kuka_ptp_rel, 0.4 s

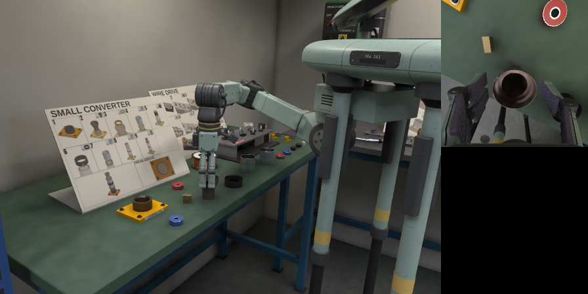R joints -9 105 -76 120 -70 94 -104, 353 378 65, 0 0 -100, 82 -57 0, 80. Torso joints 614. Base. Camera -494 875 449, 81 -51 -28, -53 -85 3

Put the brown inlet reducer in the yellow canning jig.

PTP_REL {A1 -0.11, A2 0.03, A3 -0.05, A4 -0.01, A5 -0.03, A6 -0.04, A7 0.09}
GRIP(50.9)
